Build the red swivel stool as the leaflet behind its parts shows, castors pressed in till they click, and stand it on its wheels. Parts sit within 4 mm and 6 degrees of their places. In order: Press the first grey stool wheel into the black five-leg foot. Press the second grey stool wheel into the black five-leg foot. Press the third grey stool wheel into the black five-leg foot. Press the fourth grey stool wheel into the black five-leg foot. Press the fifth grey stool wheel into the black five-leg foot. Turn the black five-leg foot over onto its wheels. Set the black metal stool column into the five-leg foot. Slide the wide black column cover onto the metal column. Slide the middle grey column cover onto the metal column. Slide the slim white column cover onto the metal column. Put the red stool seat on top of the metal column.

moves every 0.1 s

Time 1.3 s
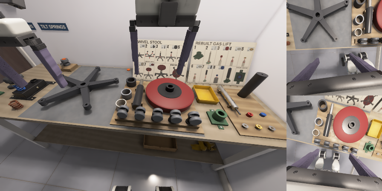C542 R512535320500600500600500501128e576481282 L416544311500600500600500502128e384484244 E501543

hold
R500498500 L500498500
R500492500e500492500 L500492500e500492500
R500484500e500484500 L500484500e500484500
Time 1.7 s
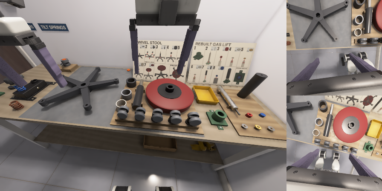C542 R512535320500600500600500501128e575481282 L416543311500600500600500502128e384484244 E501543

R500478500e500479500 L500478500e500479500
R500474500e499478499 L500474500e501477500
R500475500e499478499 L500475500e501477500
R500479500e500479500 L500479500e500479500
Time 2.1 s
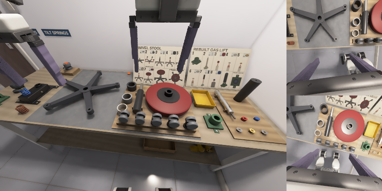C542 R512533321500600500600500501128e575481282 L416542311500600500600500502128e385483244 E501543

R500480500e500479500 L500480500e500479500
R500480500e500479500 L500479500e500479500
R500480500e500480500 L500480500e500479500
R500481500e500480500 L500481500e500480500
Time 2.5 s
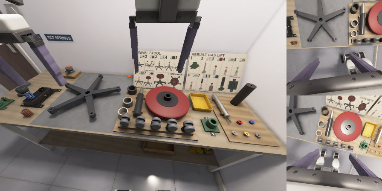C542 R512534321500600500600500501128e575482282 L416542311500600500600500502128e385484244 E501543

R500481500e501480500 L500482500e499481500
R500485500e502481501 L500485500e498481500
R500492500e502487501 L500492500e498488500
L500498500
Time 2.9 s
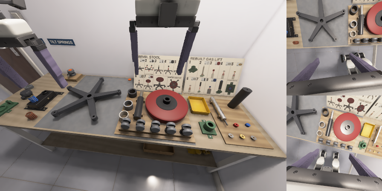C542 R512536321500600500600500501128e576481282 L416544311500600500600500502128e384484244 E501543

hold
hold
hold
hold
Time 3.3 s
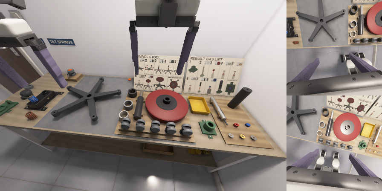C542 R512536321500600500600500501128e576481282 L416544311500600500600500502128e384484244 E501543

B500500502
B500500507
B500500515
B500500523
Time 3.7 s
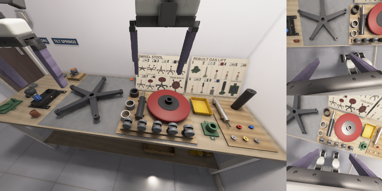C542 R512536321500600500600500501128e575481282 L416544311500600500600500502128e384484244 E501543

B500500530
L499500499 B500500537
B500500544
R499500500 B500500550
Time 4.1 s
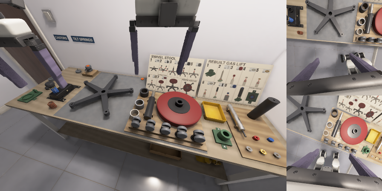C542 R512535321500600500600500501128e577481281 L416544311500600500600500502128e385484246 E501543

B500500556
B500500561
B500500566
B500500570
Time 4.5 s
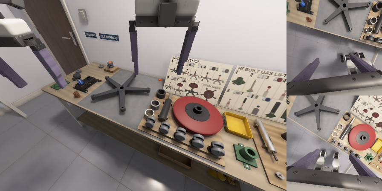C542 R512536321500600500600500501128e575481282 L416544311500600500600500502128e384484243 E501543

R499499500 B500500574
B500500577
L499500499 B500500580
B500500582
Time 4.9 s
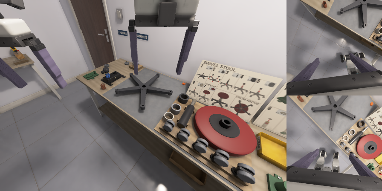C542 R512535321500600500600500501128e577481280 L416544311500600500600500502128e385484247 E501543

B500500583
B500500583
B500500582
B500500581
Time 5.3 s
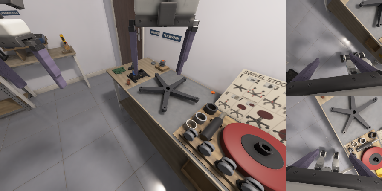C542 R512535321500600500600500501128e577481280 L416544311500600500600500502128e385484247 E501543

B500500580
B500500577
B500500574
B500500571
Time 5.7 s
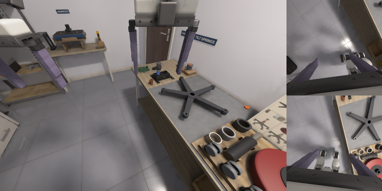C542 R512535321500600500600500501128e577481280 L416544311500600500600500502128e385484246 E501543

B500500567
B500500561
L501499501 B500500556
R501500500 B500500550
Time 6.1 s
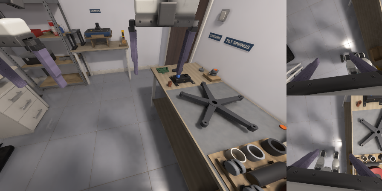C542 R512535321500600500600500501128e576481281 L416544311500600500600500502128e385484246 E501543

B500500544
B500500537
B500500531
R501500500 B500500523
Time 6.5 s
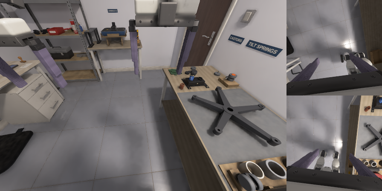C542 R512535321500600500600500501128e575481282 L416544311500600500600500502128e384484244 E501543

B500500516
R501500500 L501500501 B500500508
B502500502
B508500500
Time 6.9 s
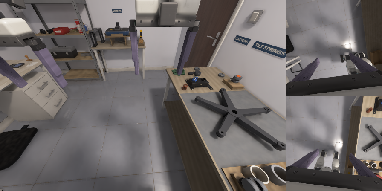C542 R512535321500600500600500501128e576481282 L416544311500600500600500502128e384484244 E501543

B517500500
B526500500
B535500500
B543500500
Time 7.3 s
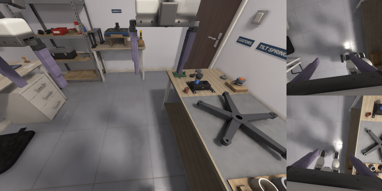C542 R512535321500600500600500501128e576481280 L416543311500600500600500502128e384484242 E501543

B550500500
L500501501 B555500500
B560500500
B564500500
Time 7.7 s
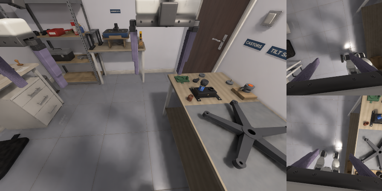C542 R512535321500600500600500501128e576481279 L416544311500600500600500502128e384484240 E501543

B567500500
B568500500
B569500500
B568500500
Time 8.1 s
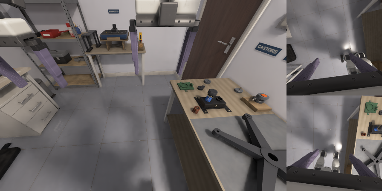C542 R512535321500600500600500501128e576481282 L416544311500600500600500502128e384484244 E501543

B566500500
B563500499
B559500499
B553500500
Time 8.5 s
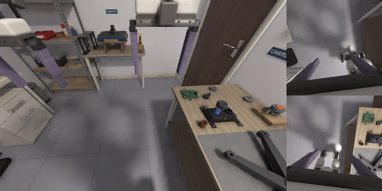C542 R512535320500600500600500501128e575481282 L416544311500600500600500502128e384484244 E501543

B547500500
B540500500
B532500500
B524500500
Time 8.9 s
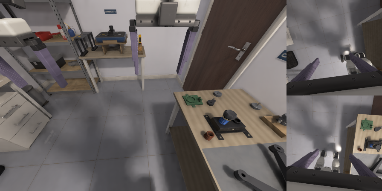C542 R512535320500600500600500501128e576481281 L416544311500600500600500502128e384484242 E501544

B515500500
B506500500
B501500497
B500500491
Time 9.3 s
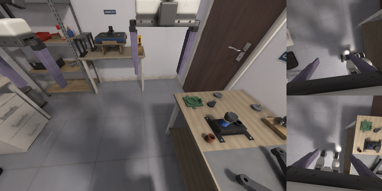C542 R512535321500600500600500501128e575481283 L416544311500600500600500502128e384484244 E501543

B500500483
B500500476
R501500500 L501500500 B500500469
B500500463
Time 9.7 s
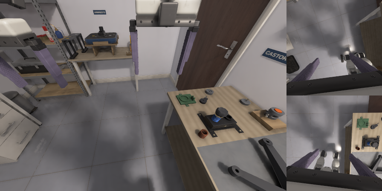C542 R512535321500600500600500501128e576481282 L416544311500600500600500502128e384484244 E501543

R501500500 L501500501 B500500457
B501500450
B501500444
L501500500 B500500439
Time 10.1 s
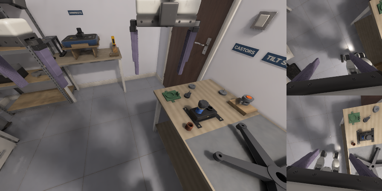C542 R513535320500600500600500501128e574481284 L417544312500600500600500502128e384484241 E501543

R501500500 B500500435
B500500431
B500500427
B500500424
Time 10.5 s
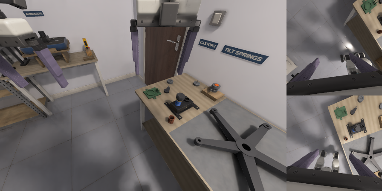C542 R513535321500600500600500501128e576481282 L417544311500600500600500502128e385484244 E501543

B500500421
B500500419
B500500418
B500500417
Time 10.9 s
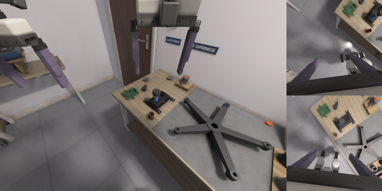C542 R513535321500600500600500501128e576481282 L417544311500600500600500502128e385484244 E501543

B500500417
B500500417
B500500419
B500500421
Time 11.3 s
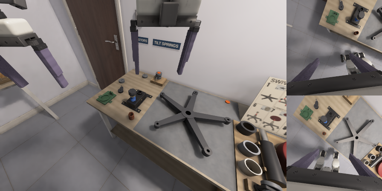C542 R513535321500600500600500501128e574481284 L417544311500600500600500502128e384484241 E501543

L500500500 B500500423
B500500425
B500500429
B500500434
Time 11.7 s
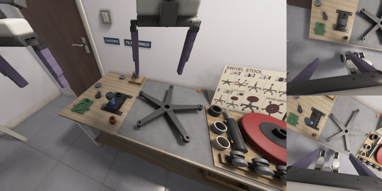C542 R513535321500600500600500501128e574481284 L417544312500600500600500502128e384484241 E501543

B500500439
B500500443
B500500448
B500500455
